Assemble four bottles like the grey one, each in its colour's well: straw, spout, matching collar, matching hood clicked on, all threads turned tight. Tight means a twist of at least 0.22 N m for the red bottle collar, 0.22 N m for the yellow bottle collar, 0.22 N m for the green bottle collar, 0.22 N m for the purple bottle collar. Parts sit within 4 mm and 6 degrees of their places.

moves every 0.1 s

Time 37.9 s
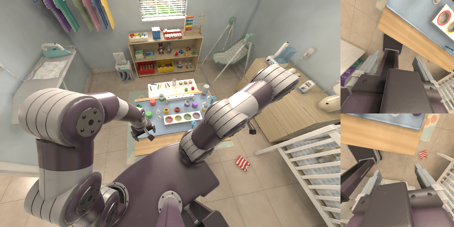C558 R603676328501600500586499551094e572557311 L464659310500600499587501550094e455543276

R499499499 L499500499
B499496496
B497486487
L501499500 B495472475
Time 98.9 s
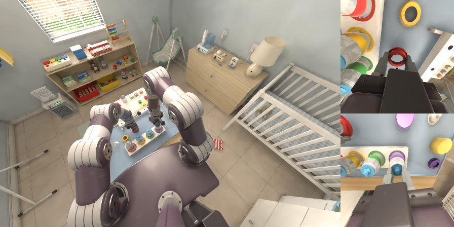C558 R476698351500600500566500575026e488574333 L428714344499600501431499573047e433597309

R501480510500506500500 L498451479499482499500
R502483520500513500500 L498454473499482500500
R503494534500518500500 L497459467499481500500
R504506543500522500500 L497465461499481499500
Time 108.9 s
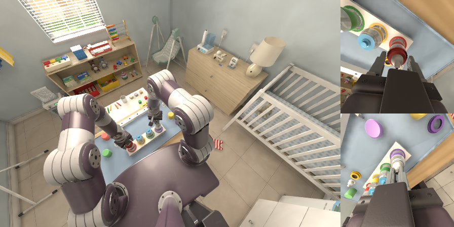C558 R475694351500600500600500498012e492573327 L426701310500600500447500415061e428575302

L499498500501443499500
L499499500501443500500
L499500499500444500500
L500500499500444499500
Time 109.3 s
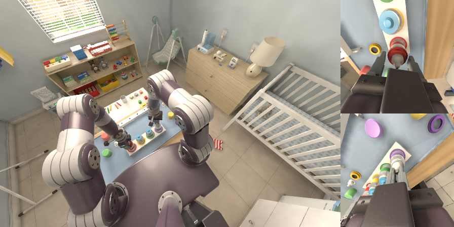C558 R475694351500600500600500497012e492573327 L426701310500600500527500404061e428575301

L500500499500444499500
L499500499500444499500
L499501499500444499500
L499501500500444499500
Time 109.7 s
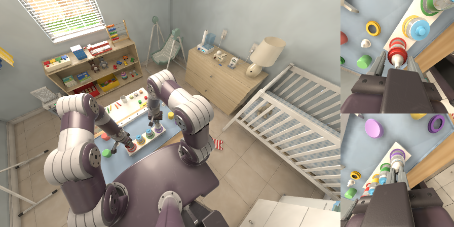C558 R476694351500600500600500497012e493573327 L426701310500600500594500465061e427574302

L500500499500444499500
L500500499500444500500
L500500499500444500500
L500500500501444500500
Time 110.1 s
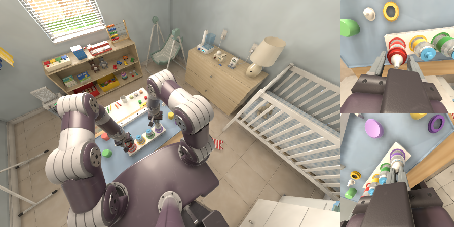C558 R476694351500600500600500497012e492573327 L426701310500600500589500545061e427574302

L499500500501444499500
L499500500500444499500
L499500500500443499500
L500500500500444499500
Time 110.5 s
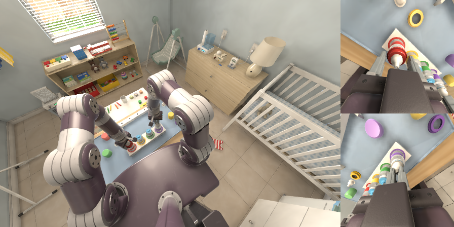C558 R476694351500600500600500497012e493573327 L426701310500600500526500596061e428575301

L499500500500443499500
L499500500500444499500
L499500500500444500500
L499500500500444500500
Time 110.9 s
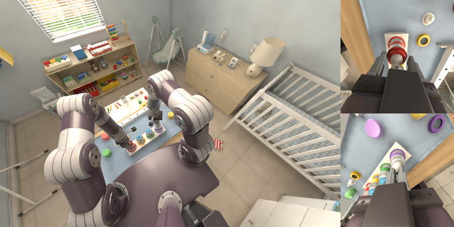C558 R476694351500600500600500497012e493573327 L426701310500600500447500585061e427575302

L500500500501444499500
L500500500501444499500
L499500499500447500460
L499500499500467500460
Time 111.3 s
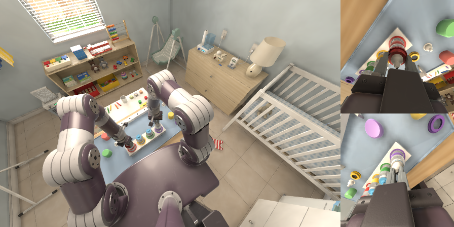C558 R476694351500600500600500497012e492573327 L426701310500600500404500529047e428575301

L499500500500488500460
L499500500500499500490
L499500500500501500490
L499500500500501500490
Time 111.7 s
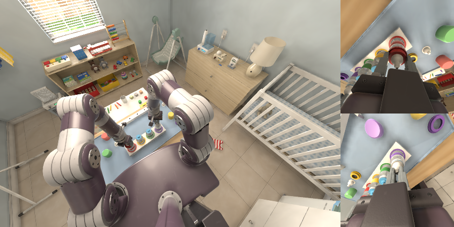C558 R476694351500600500600500497012e493573327 L426701310500600500402500519047e428575301

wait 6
L499501500
hold
hold
R499501500500500500514 L499503500500523500500
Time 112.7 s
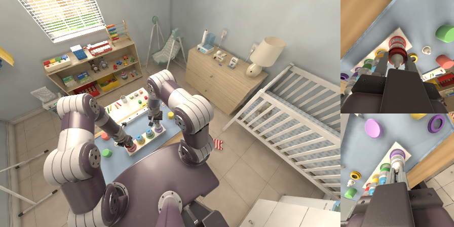C558 R476694351500600500600500497012e492573327 L426701310500600500403500522047e427575302

L499506500500546500500
L499506500500556501500
R499498500 L498506500500557501500
R499490501500501500500 L498506501500557501500
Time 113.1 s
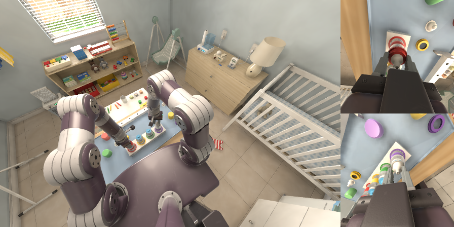C558 R476694351500600500600500497026e492574327 L426701310500600500448500585047e427575302

R499483504500503500500 L498506501500558501500
R502481513497510500500 L498506501500558501500
R505484523494519500503 L498506501500558500500
R506494535492527502500 L498506501500558500500
